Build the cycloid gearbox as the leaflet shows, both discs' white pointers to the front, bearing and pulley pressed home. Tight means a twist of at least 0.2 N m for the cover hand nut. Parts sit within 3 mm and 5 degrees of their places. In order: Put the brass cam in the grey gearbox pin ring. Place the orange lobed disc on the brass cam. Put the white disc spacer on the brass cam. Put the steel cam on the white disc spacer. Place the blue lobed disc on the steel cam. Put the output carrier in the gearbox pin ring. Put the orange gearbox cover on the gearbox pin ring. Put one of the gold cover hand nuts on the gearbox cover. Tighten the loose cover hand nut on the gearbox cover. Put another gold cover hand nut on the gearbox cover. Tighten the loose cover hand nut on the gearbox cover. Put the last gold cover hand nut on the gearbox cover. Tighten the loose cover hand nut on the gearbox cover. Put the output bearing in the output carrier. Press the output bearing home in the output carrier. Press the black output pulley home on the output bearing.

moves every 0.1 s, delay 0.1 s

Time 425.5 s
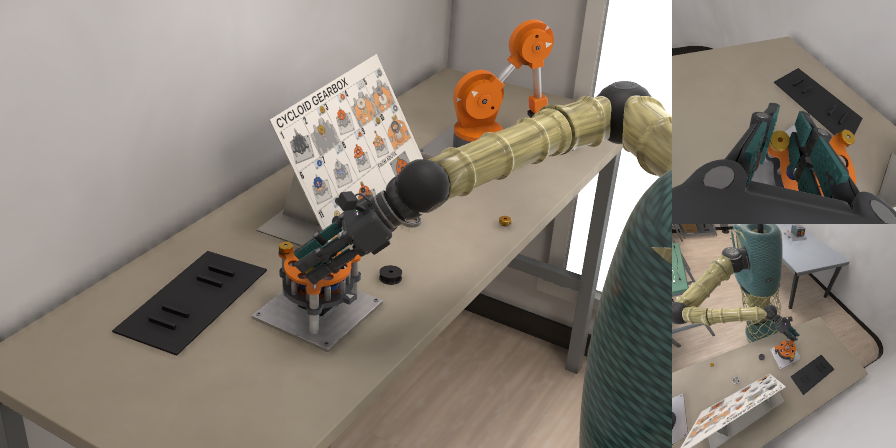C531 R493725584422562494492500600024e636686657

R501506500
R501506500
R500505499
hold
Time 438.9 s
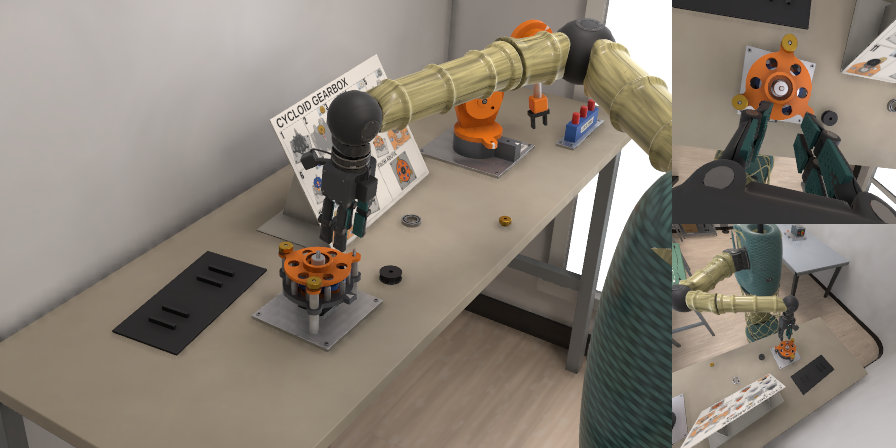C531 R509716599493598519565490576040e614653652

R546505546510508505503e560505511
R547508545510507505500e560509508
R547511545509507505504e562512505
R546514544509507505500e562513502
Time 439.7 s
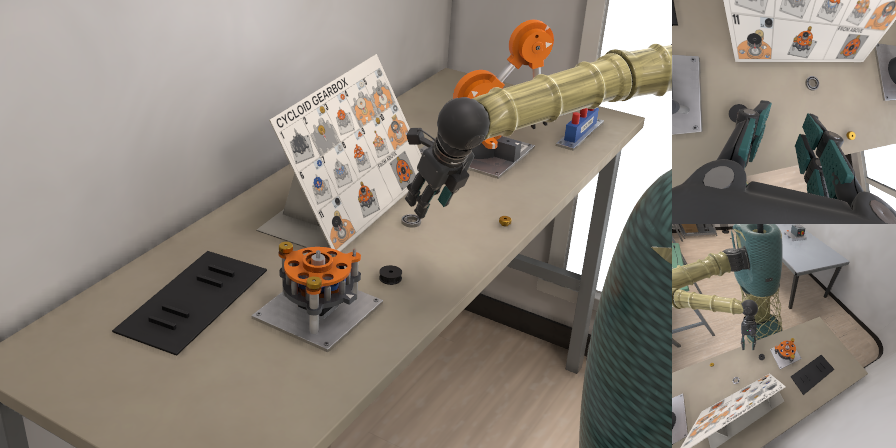C531 R549723639484587547582485555045e669662656

R545521543508506506500
R545521543509506507500
R544523543509507508500
R543525542510507510500
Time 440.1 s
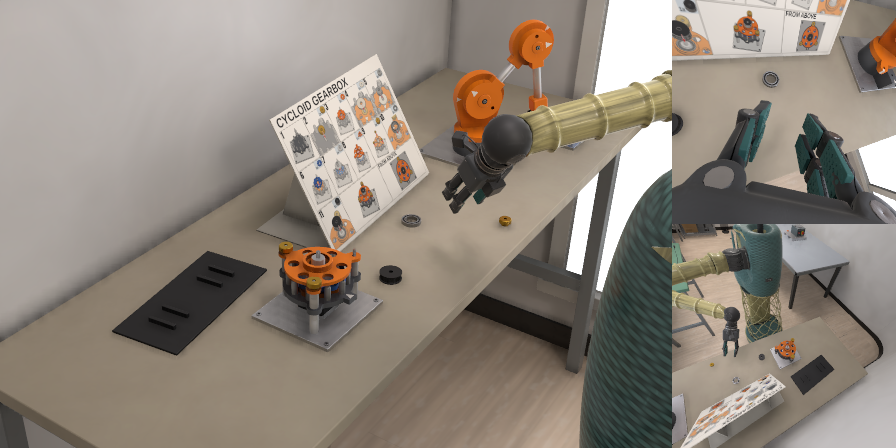C531 R569732659480579559588488546045e696669650

R542526540510507510500
R537525535509506509500
R530522528508505508500
R520517519506503506500
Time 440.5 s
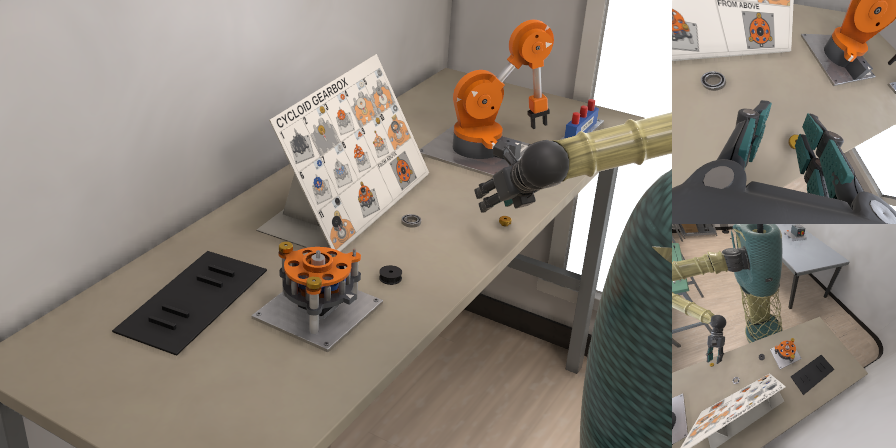C531 R587743676477567571593496535045e716675640

R512512512504502504500
R506506506
hold
R499499499
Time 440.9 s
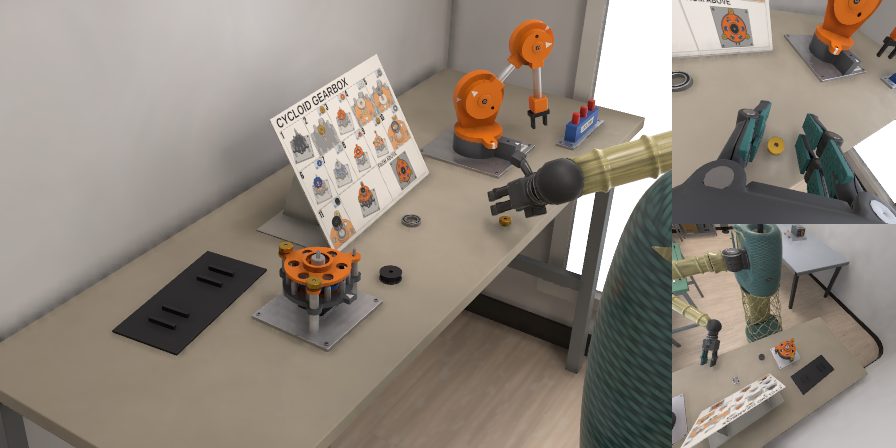C531 R593749682475561575595500532045e721676637

hold
R499500499
hold
hold
R499499499
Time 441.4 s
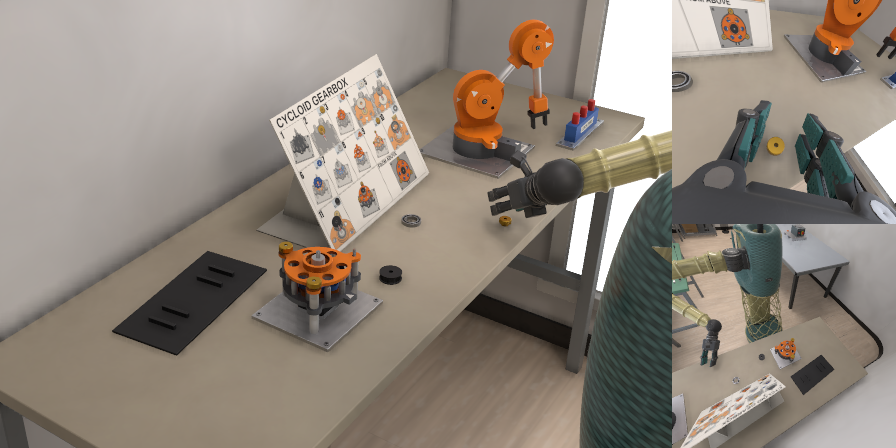C531 R593749682475561575595499532045e721676637

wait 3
R499503499
R499506500
R499510500
R500513500
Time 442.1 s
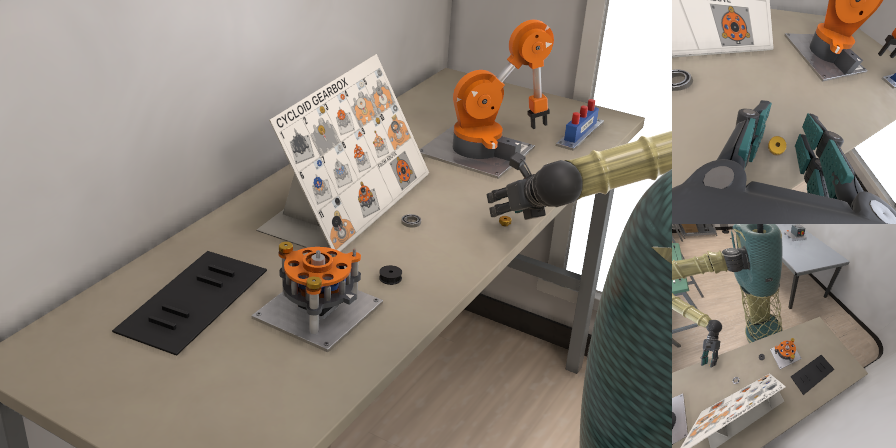C531 R592750682475561575595500532045e720676638

R500511499
R500508499
hold
hold
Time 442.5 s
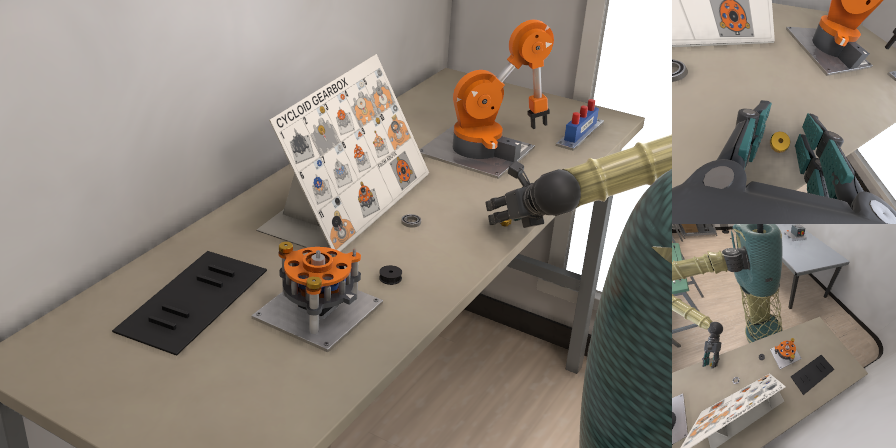C531 R592755682475561575595499532045e719677639

R500499500500500500460
R500499500500500500460
R499499499500500500460
R499499499500500500469
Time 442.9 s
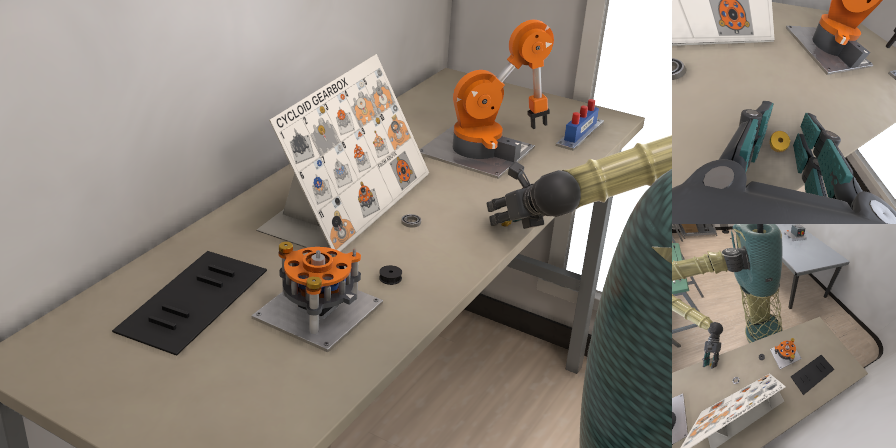C531 R593755682475561575595499532031e719677639

hold
hold
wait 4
R501499499
hold
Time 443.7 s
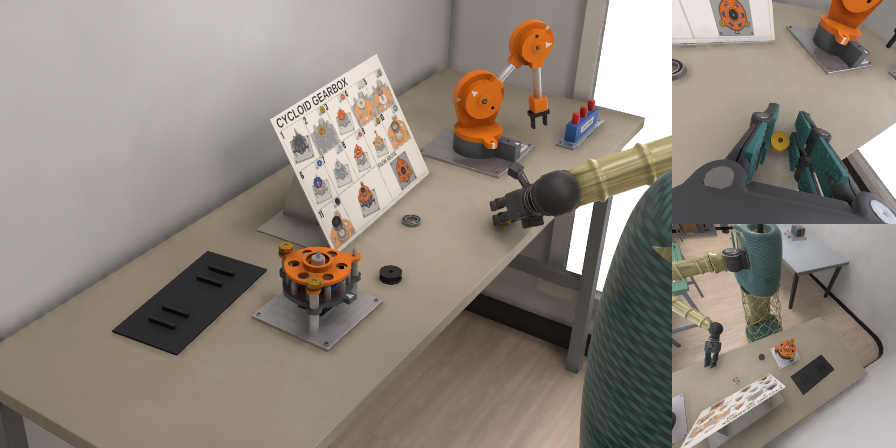C531 R592755682475561575595500532024e718677639

hold
hold
R497494497500498500500
R492488494500495500500
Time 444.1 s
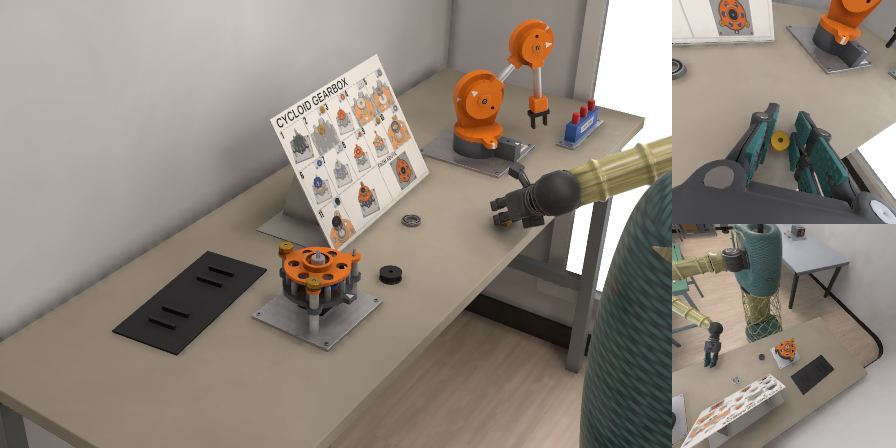C531 R593755682475561575595500532024e719677639

R484482486500491500500
R475478478500487500500
R465474469500484500500
R458474463500482500500
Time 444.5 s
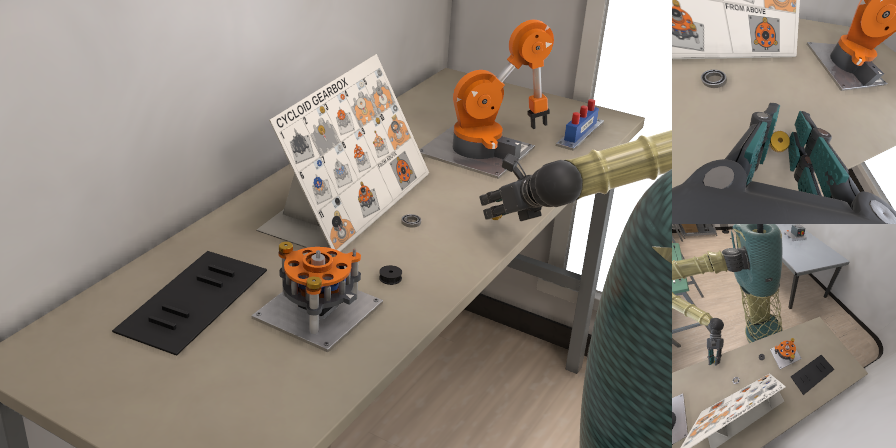C531 R584747675464561570589499546024e720676638

R453476459500483500500
R451478458500484500500e472497515
R451480458500485500500
R451481457500486501500
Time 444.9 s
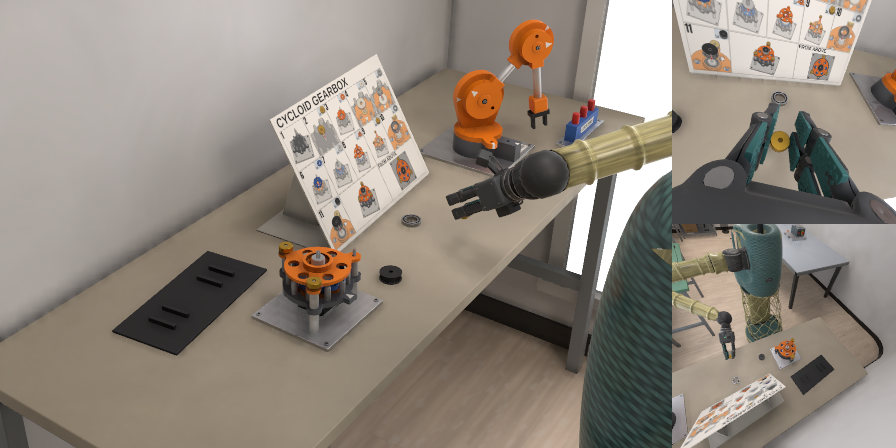C531 R564737657448561559574499567024e711674643

R449481456500486501500e457494520
R449483455500486500500
R450485455500486500500
R450485456500485500500
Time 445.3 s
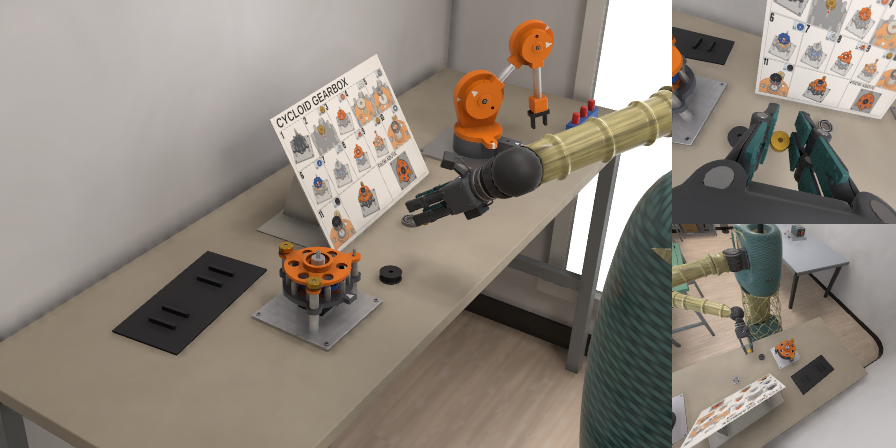C531 R542729638436561547559499581024e692672651

R450487456500483500500
R451490457499482500500e454491509
R457494461499483500500e459496506
R464497468500485500500
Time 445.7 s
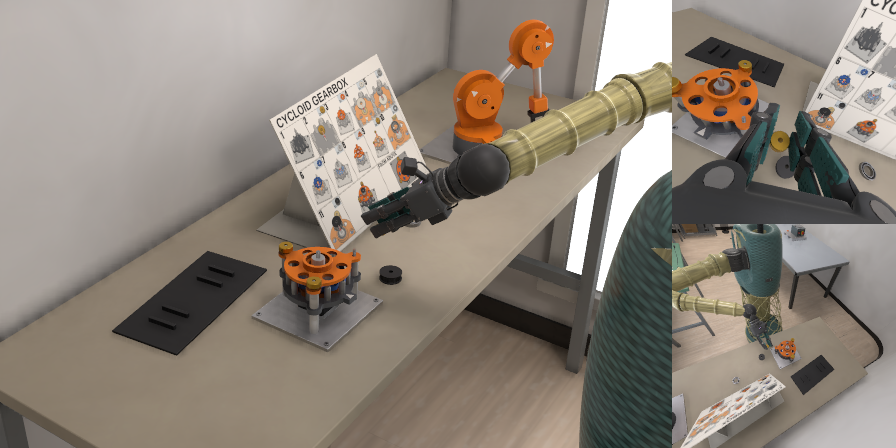C531 R521724619427561530538500593024e669667657

R475500477500489501500
R484501486500493501500
R493502493
R499501498500499500500
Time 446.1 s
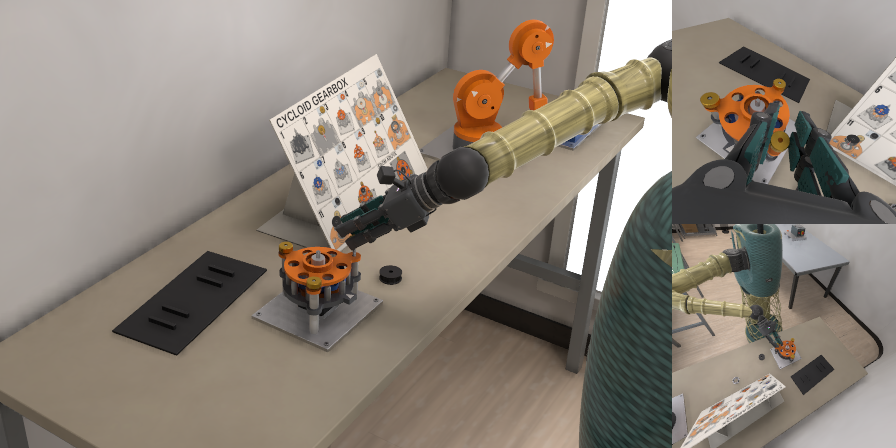C531 R511724610423561519524500597024e657666658

hold
hold
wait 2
R500500501
hold
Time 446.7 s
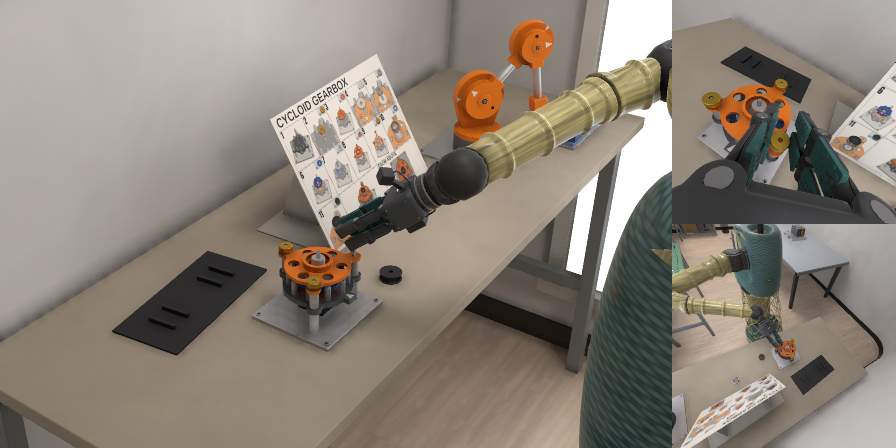C531 R511725610423561519523500597024e657666658

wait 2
R499501500
R499502500
R500504499
R500506499
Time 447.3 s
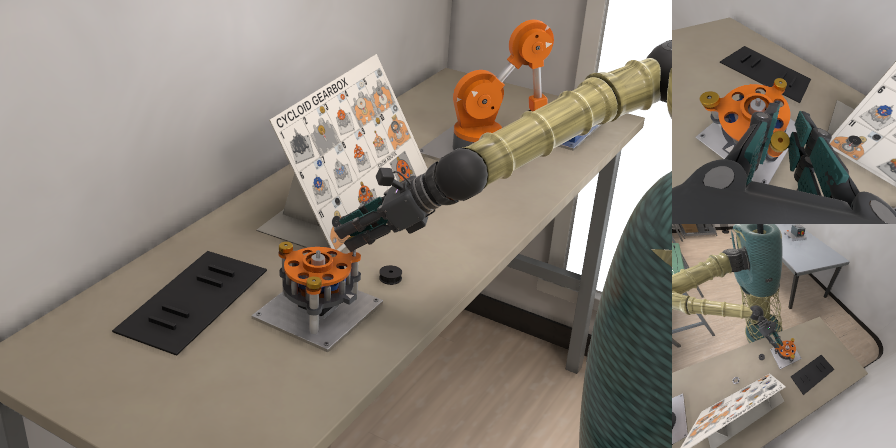C531 R511725610423561519523500597024e657666658

R500505500
R500504500
hold
hold
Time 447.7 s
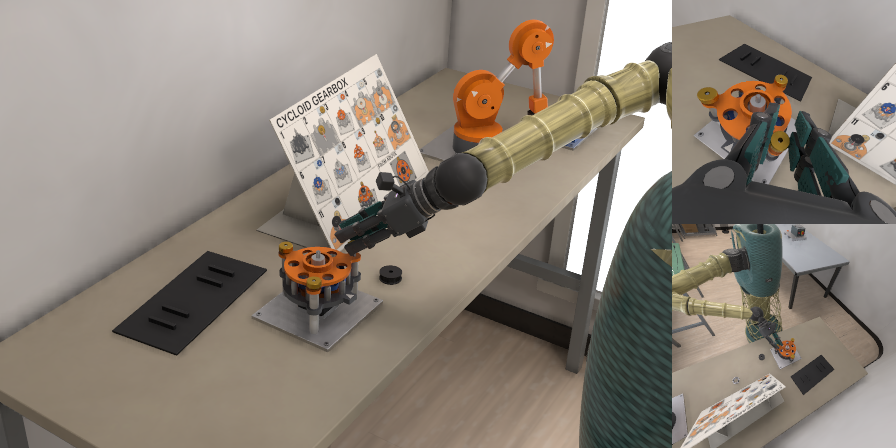C531 R511728610423561519523500597024e657667658

hold
R499501499
hold
R500502500
R500502500
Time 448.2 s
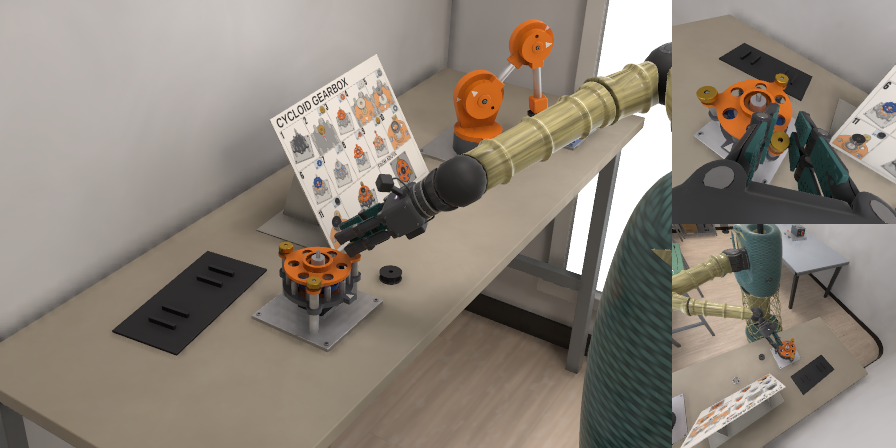C531 R511728610423561519524500597024e656667658

hold
R500500499500500500514
R500500499
hold
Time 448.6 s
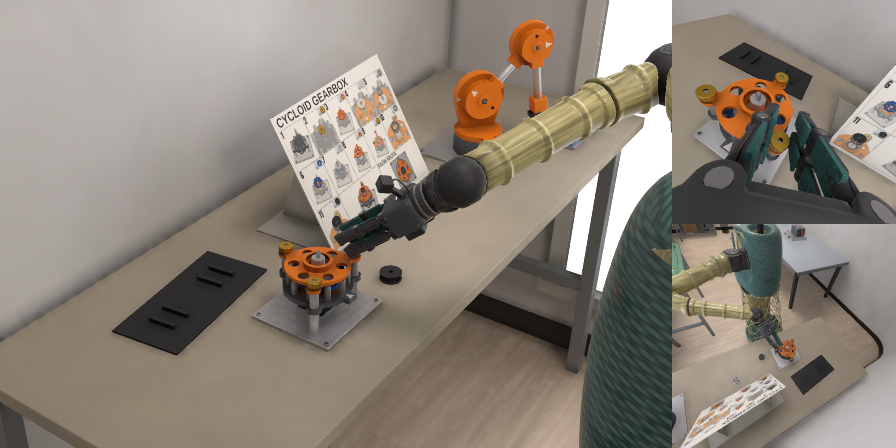C531 R511729610423561519524500597026e657667658

hold
hold
R500497500499500497500
R500494500498500493500
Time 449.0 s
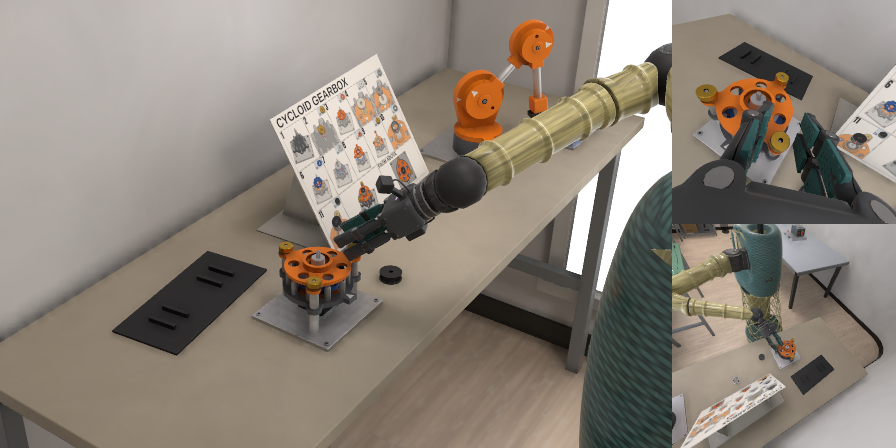C531 R511729610423562519524500597038e657668658

R500493499497500486503
R500493498496499479500
R500494499496496473500e471469497
R501496499497493470500e465475496
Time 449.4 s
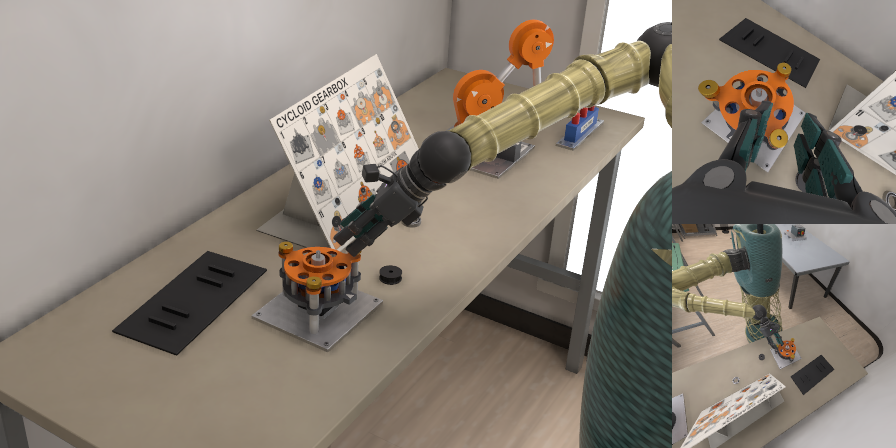C531 R511726611440579515522499598041e651658657

R502498499498490469500e459476494
R501498498500481468500
R501498497500472469497
R501498497501464475500e461492492
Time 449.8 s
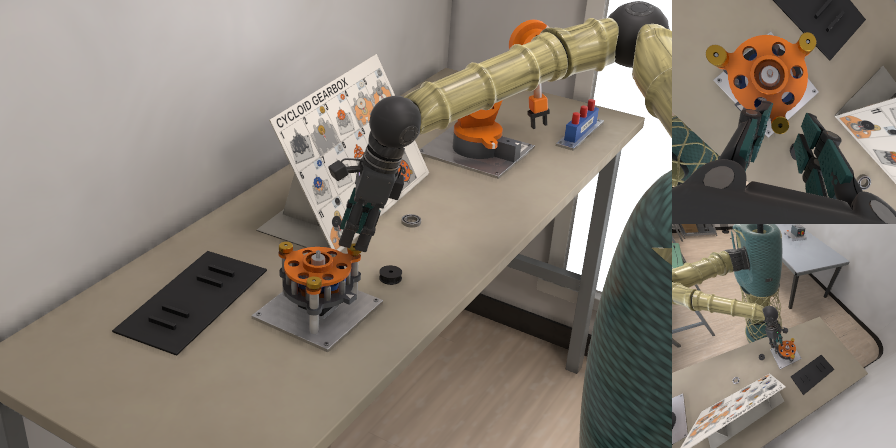C531 R512725610479598505498495600041e635647655

R500498499501458483497
R500499500500454490500
R500499500500451495500
R499500500501450498500e497507501
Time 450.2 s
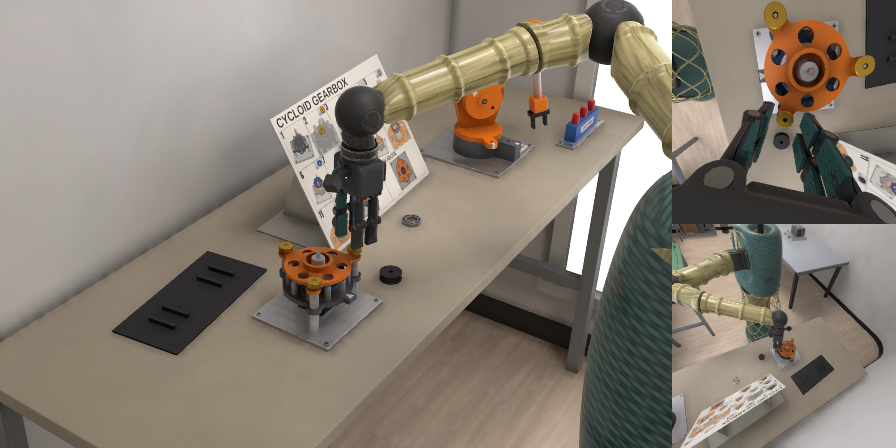C531 R512725610500600500437500578037e623645652

R499501500501449499500
R499502500500449500500
R500503500500450500500
R500504500500455500500e501509502
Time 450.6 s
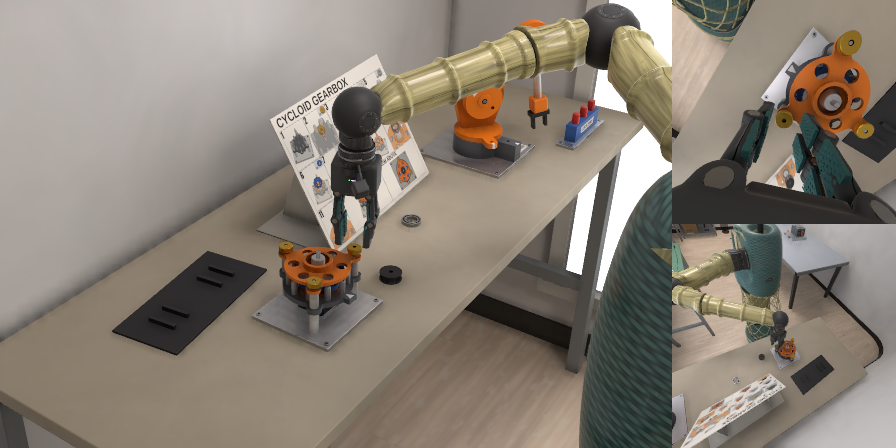C531 R512725610500600500401500512037e622648653

R499504500500462500500
R499504500500472500500
R500503499500482500500
R500502499500491500500
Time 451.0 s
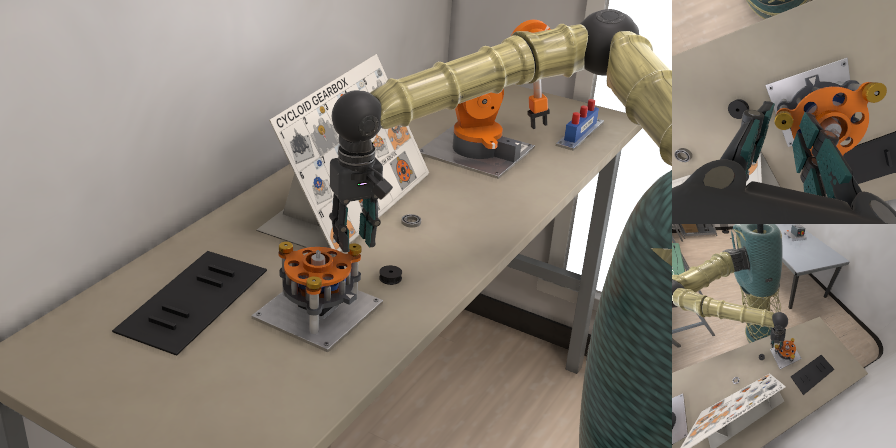C531 R512727611500600500408500461037e622650653

hold
hold
R503504495
R505507489
